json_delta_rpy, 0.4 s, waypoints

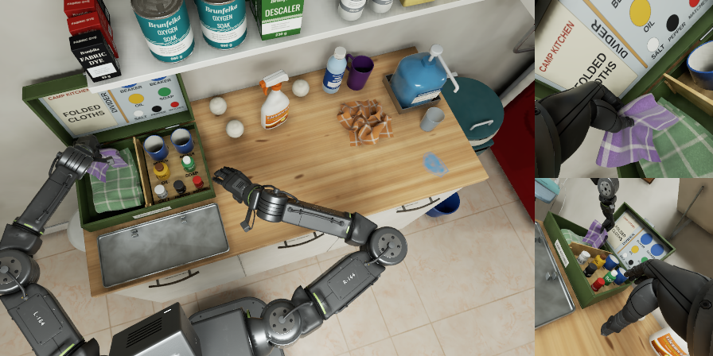R 464 -175 1073, 30 20 -93, 78 51 36, 81, tips 13 -11 103, 18 89 104, 4 89 105, -11 90 102, -24 88 86. L 709 181 1035, 8 6 -99, -100 5 -8, 0, tips 13 -31 105, 18 -43 106, 4 -43 106, -11 -38 103, -23 -40 92. Base. Camera 88 -173 2077, 35 -11 -93, -29 -96 1

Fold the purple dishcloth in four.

{"right": {"position": {"x": 0.1, "y": -0.2, "z": 0.0}, "index": {"index_x": 0.0, "index_y": 0.0, "index_z": 0.2}, "middle": {"middle_x": -0.1, "middle_y": -0.4, "middle_z": -0.1}, "ring": {"ring_x": 0.1, "ring_y": 0.2, "ring_z": 0.0}, "little": {"little_x": 0.0, "little_y": -0.5, "little_z": 0.4}}, "left": {"position": {"x": -5.7, "y": 0.0, "z": 23.4}, "rotation": {"roll": 0.5, "pitch": -16.1, "yaw": 2.9}, "thumb": {"thumb_x": 2.9, "thumb_y": -27.1, "thumb_z": -12.7}, "index": {"index_x": -1.7, "index_y": 15.8, "index_z": -7.0}, "middle": {"middle_x": 0.0, "middle_y": 9.3, "middle_z": -5.1}, "ring": {"ring_x": 0.2, "ring_y": 0.5, "ring_z": -0.3}, "little": {"little_x": 0.1, "little_y": 0.0, "little_z": 0.0}}, "base": {"forward": 0.0, "left": 0.1, "turn_left": 0.0}}
